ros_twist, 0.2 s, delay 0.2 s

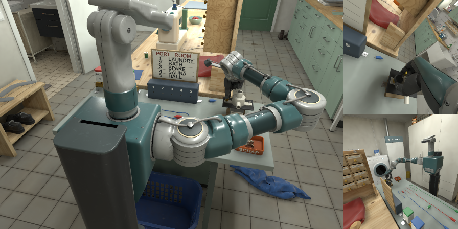R 594 -269 1007, 1 1 -100, 97 -25 1, 10, tips 14 29 124, 15 64 125, 7 43 68, -10 40 60, -21 40 54. Base. Camera -380 -223 1558, 80 18 -58, 22 -97 0

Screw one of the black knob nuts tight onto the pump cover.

twist: {linear: {x: 0.001, y: 0.003, z: -0.001}, angular: {x: -0.01, y: 0.01, z: -0.37}}
gripper: {position: 0.011}
thumb: {thumb_x: -0.007, thumb_y: -0.043, thumb_z: 0.008}
index: {index_x: -0.005, index_y: 0.041, index_z: 0.010}
middle: {middle_x: 0.000, middle_y: 0.000, middle_z: 0.005}
ring: {ring_x: 0.000, ring_y: 0.000, ring_z: 0.000}
little: {little_x: -0.002, little_y: -0.001, little_z: 0.009}
cmd_vel: {linear: {x: 0.000, y: 0.000}, angular: {z: 0.00}}
